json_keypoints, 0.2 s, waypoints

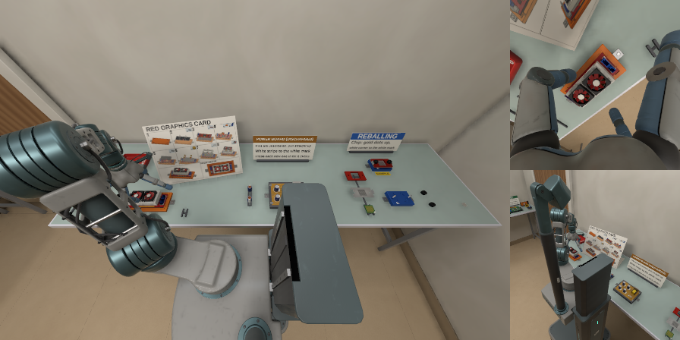R 421 -296 133, 5 -4 -100, 2 100 -4, 90, tips 0 -56 158, 124 0 138, 0 53 158, -124 0 138. Base. Head -90 52. Camera -60 86 746, 0 -62 -79, -100 0 0
{"arm": {"points": [415.7, -291.6, 252.4, 420.3, -350.6, 134.5, 422.2, -241.2, 130.6], "thumb": [0.0, -55.6, 157.8], "index": [123.8, 0.0, 138.3], "middle": [0.0, 53.0, 158.1], "ring": [-123.8, 0.0, 138.4]}, "base": [0.0, 0.0, 0.000], "head": [-1.571, 0.907]}

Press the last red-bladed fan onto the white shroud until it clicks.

{"arm": {"points": [393.8, -265.2, 290.8, 416.9, -350.1, 186.7, 426.1, -223.0, 165.3], "thumb": [0.0, -64.4, 157.5], "index": [124.1, 0.0, 138.7], "middle": [0.0, 64.1, 157.7], "ring": [-123.9, 0.0, 138.2]}, "base": [0.1, 0.0, 0.000]}
